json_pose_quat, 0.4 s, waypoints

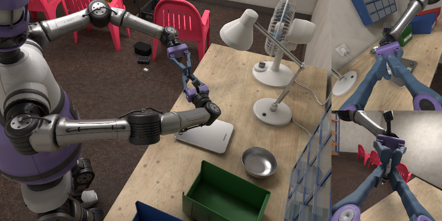R 646 -48 1086, 0 99 12, 100 0 1, 5. L 645 -38 1120, -2 -99 -15, -100 3 -8, 2. Camera 241 -880 1823, 24 66 -71, 94 -35 -1
{"right": {"position": [0.646, -0.048, 1.086], "rotation": [0.527, -0.468, -0.469, -0.533], "gripper": 0.005}, "left": {"position": [0.645, -0.038, 1.120], "rotation": [0.446, 0.511, -0.562, 0.473], "gripper": 0.002}}

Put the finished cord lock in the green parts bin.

{"right": {"position": [0.645, -0.047, 1.085], "rotation": [0.527, -0.468, -0.470, -0.532], "gripper": 0.000}, "left": {"position": [0.644, -0.039, 1.120], "rotation": [0.412, 0.474, -0.593, 0.505], "gripper": 0.000}}
